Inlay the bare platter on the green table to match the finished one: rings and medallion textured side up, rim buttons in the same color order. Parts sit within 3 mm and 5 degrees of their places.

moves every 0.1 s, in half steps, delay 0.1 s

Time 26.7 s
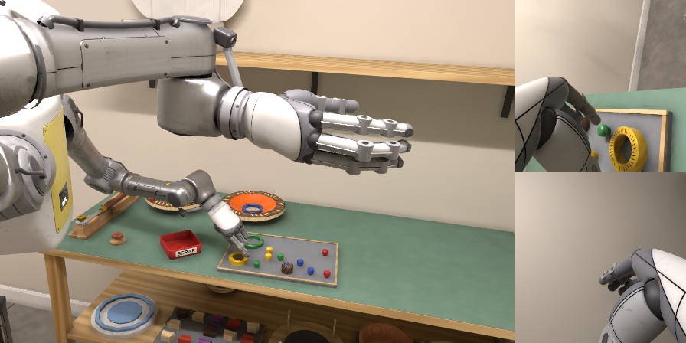C521 R537532378597500525525513404104t509490633i525612635m507613635r489613631e431521325 L492676548538589524441504580048t511493634i516405636m507453580r489457571e378636588

L499528499
L497528500
L497522500
L499516501
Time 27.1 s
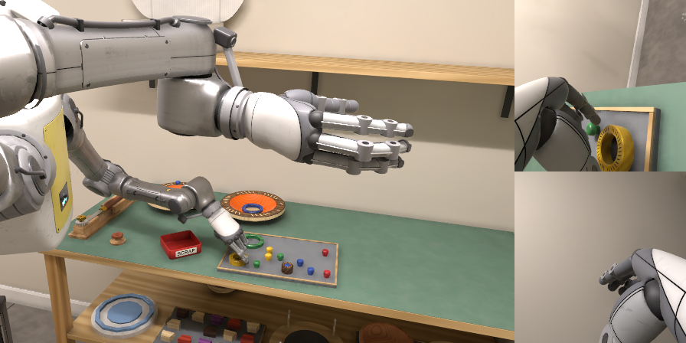C521 R537532378597500525525513404104t509490633i525612635m507613635r489613631e431521325 L492682548538589524441504580048t511493634i516405636m507453580r489457571e378638587

L499508501
hold
hold
Lt500501500
Lt501498500i500504500
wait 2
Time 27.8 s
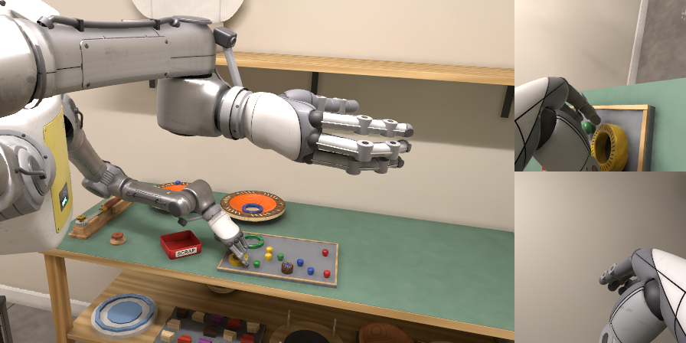C521 R537532378597500525525513404104t509490633i525612635m507613635r489613631e431521325 L492683548538589524441504580047t511493634i517406636m507453580r489457571e377638586

Lt501497500i500504500
Li500504500
Li500504500
Lt501498500i500504500
Li500505500
Li500505500
